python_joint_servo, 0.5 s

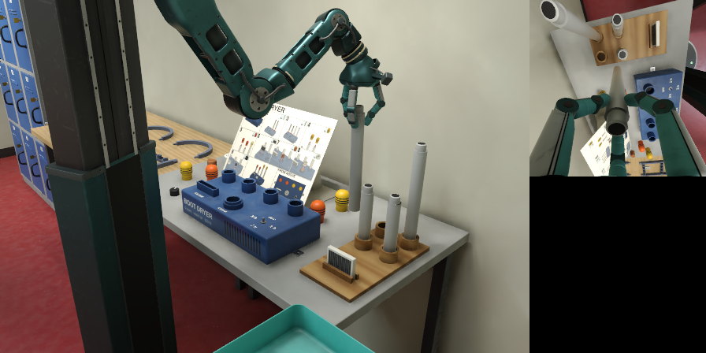R joints -60 26 102 -21 -91 -154, 351 392 341, 2 2 -100, -89 -46 -2, 24, tips 0 -21 151, 17 10 152, -18 10 152. Torso joints 835. Base. Camera 653 -725 676, -41 82 -39, 89 45 -1
arm.servo_j([-1.048, 0.453, 1.775, -0.360, -1.587, -2.690])
arm.gripper.move(0.024)
arm.move_thumb(0.000, -0.021, 0.151)
arm.move_index(0.017, 0.010, 0.152)
arm.move_middle(-0.018, 0.010, 0.152)
torso.move(0.835)
base.move(0.000, 0.000, 0.000)

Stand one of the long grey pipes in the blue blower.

arm.servo_j([-1.242, 0.233, 2.279, -0.348, -1.810, -2.822])
arm.gripper.move(0.028)
arm.move_thumb(0.000, 0.013, 0.129)
arm.move_index(-0.024, -0.013, 0.115)
arm.move_middle(0.024, -0.014, 0.114)
